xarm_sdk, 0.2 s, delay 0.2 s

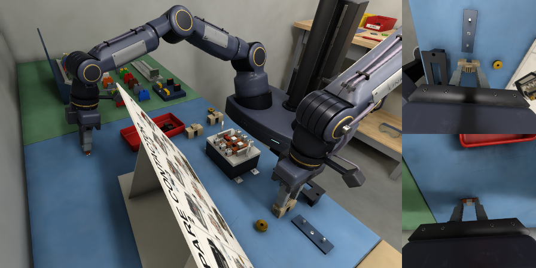R 719 -255 27, 24 -1 -97, 7 100 0, 27. L 449 244 50, 0 0 -100, 99 -15 0, 31. Camera 834 342 479, -55 -56 -61, -74 67 5
right.set_servo_cartesian([719.3, -255.3, 27.2, 179.8, 13.7, 176.1])
right.set_gripper_position(209)
left.set_servo_cartesian([449.1, 244.3, 49.7, -179.9, 0.1, 81.3])
left.set_gripper_position(240)

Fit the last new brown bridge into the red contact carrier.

right.set_servo_cartesian([720.1, -255.0, 20.8, 179.8, 14.1, 176.2])
right.set_gripper_position(77)
left.set_servo_cartesian([448.2, 244.6, 44.0, -179.8, 0.1, 81.3])
left.set_gripper_position(122)
